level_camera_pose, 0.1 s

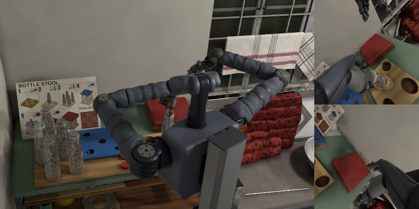R 251 940 1733, 0 100 0, -62 0 79, 96, tips 15 -12 123, 21 106 124, 4 106 125, -13 107 122, -28 104 102. L 114 1007 1548, 0 100 0, 9 0 -100, 29, tips 15 -23 124, 24 -67 126, 6 -68 126, -10 -43 56, -22 -42 51. Base. Camera 1255, 3 53 85, 100 -5 0
R563735683500600500438500579096t500500500i500500500m500500500r500500500l500500500 L528752637500600500509500400029t500500500i500500500m500500500r500500500l500500500 B500500500

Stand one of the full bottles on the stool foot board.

L528753637500600500509500400014t502479494i498511497m500509497
